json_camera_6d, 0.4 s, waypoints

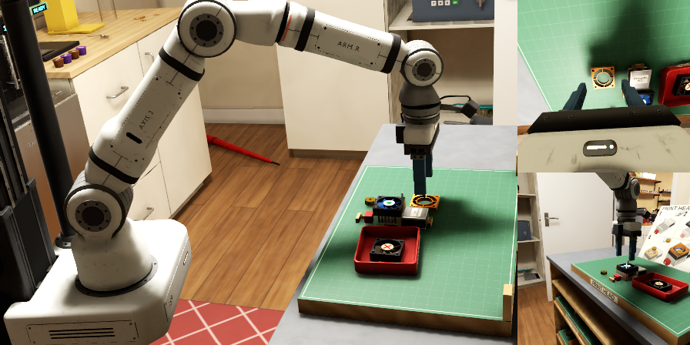R 308 13 1332, 13 90 41, -35 43 -83, 66. Camera 685, -12 -90 -42
{"arm": {"position": [0.308, 0.013, 1.332], "rotation": [0.928, 0.040, -0.370, -0.351, 0.427, -0.833], "gripper": 0.066}}

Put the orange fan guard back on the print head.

{"arm": {"position": [0.313, 0.048, 1.349], "rotation": [0.928, 0.037, -0.372, -0.351, 0.430, -0.832], "gripper": 0.066}}
